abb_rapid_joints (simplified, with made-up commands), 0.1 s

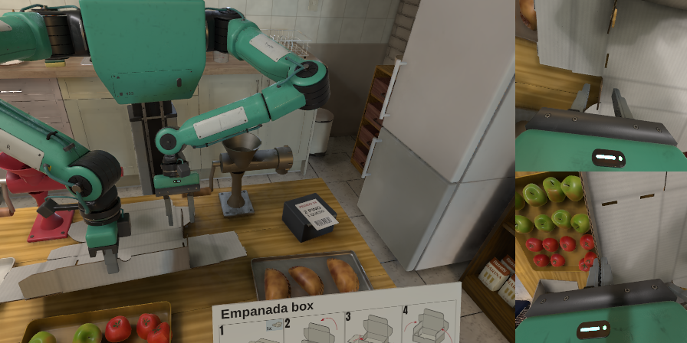R joints 100 30 -121 91 91 -62 -25, 653 -170 159, 13 -2 -99, -99 8 -13, 2. L joints 85 16 -114 114 -132 75 105, 500 -6 103, 43 -3 -90, -9 -100 -1, 43. Torso joints 753. Base. Camera 1157 -93 717, -75 34 -57, 37 93 7
T_ROB_R: MoveAbsJ [99.9,29.9,-120.5,91.3,90.6,-61.8,-24.5], v10, fine, tool0;
T_ROB_R: g_MoveTo 2.4;
T_ROB_L: MoveAbsJ [84.8,15.8,-114.1,113.8,-132.5,74.6,105.0], v10, fine, tool0;
T_ROB_L: g_MoveTo 43.2;
Set_torso [752.8];
Set_base [0.0,0.0,0.0];

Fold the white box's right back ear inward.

T_ROB_R: MoveAbsJ [99.8,27.8,-119.9,86.0,92.5,-62.0,-27.9], v300, fine, tool0;
T_ROB_R: g_MoveTo 0.0;
T_ROB_L: MoveAbsJ [85.4,16.3,-115.0,112.3,-137.6,73.9,105.6], v200, fine, tool0;
